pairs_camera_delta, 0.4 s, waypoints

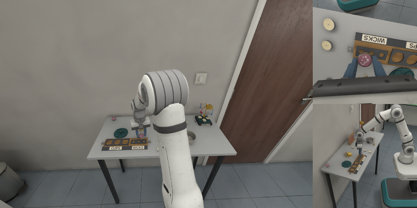R -95 197 753, 0 86 51, -96 15 -24, 37. Camera 625, 0 -85 -52

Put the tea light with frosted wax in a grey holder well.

position x=-90 y=+13 z=-1 rotation rx=+0.0 ry=-1.2 rz=-0.8 grip=-1
